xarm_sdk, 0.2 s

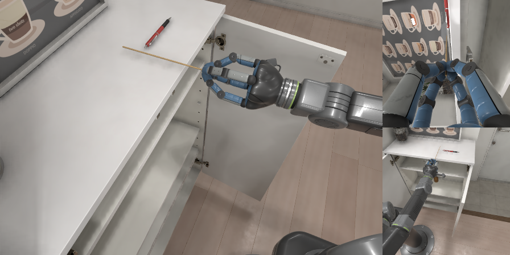R 415 -231 1138, 100 4 2, -2 78 -63, 0, tips 0 -7 146, 7 1 146, 0 7 146, -7 0 147. Camera 286 186 1521, 22 -56 -80, -92 -39 1
arm.set_servo_cartesian([415.5, -231.4, 1137.7, -88.2, 51.1, -86.4])
arm.set_gripper_position(0)
arm.move_thumb(0.0, -7.4, 146.2)
arm.move_index(7.1, 0.5, 146.3)
arm.move_middle(0.4, 6.7, 146.4)
arm.move_ring(-6.9, 0.1, 146.7)

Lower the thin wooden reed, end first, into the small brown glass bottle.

arm.set_servo_cartesian([392.0, -231.4, 1143.8, -87.2, 50.7, -83.2])
arm.move_thumb(0.0, 3.0, 140.4)
arm.move_index(-8.3, 0.2, 136.9)
arm.move_middle(0.4, -8.9, 136.8)
arm.move_ring(8.8, 0.0, 137.0)
